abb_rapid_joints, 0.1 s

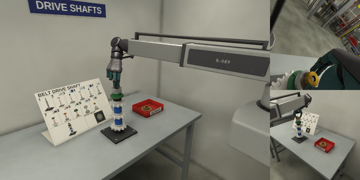R joints -19 94 276 35 -112 -123, 672 310 305, 5 10 -99, -84 54 2, 28, tips 15 26 121, 24 69 123, 7 69 123, -9 31 75, -18 31 66. Torso joints 693. Base. Camera -82 680 560, 79 -51 -33, -55 -84 -1
MoveAbsJ [-18.6,93.9,275.7,35.2,-111.5,-122.7], vmax, fine, tool0;
g_MoveTo 28.0;
Set_thumb [15.3,26.1,121.4];
Set_index [23.9,68.8,123.0];
Set_middle [6.5,69.4,122.9];
Set_ring [-8.6,30.9,75.1];
Set_little [-17.5,31.3,66.4];
Set_torso [692.9];
Set_base [0.0,0.0,0.0];

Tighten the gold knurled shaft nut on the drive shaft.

MoveAbsJ [-18.0,93.9,266.7,36.3,-108.6,-118.4], vmax, fine, tool0;
g_MoveTo 12.9;
Set_thumb [17.3,46.9,114.5];
Set_index [21.8,55.7,120.1];
Set_middle [5.4,56.6,119.0];
Set_ring [-8.6,29.9,71.1];
Set_little [-15.5,31.3,62.4];
Set_base [0.2,0.1,0.0];
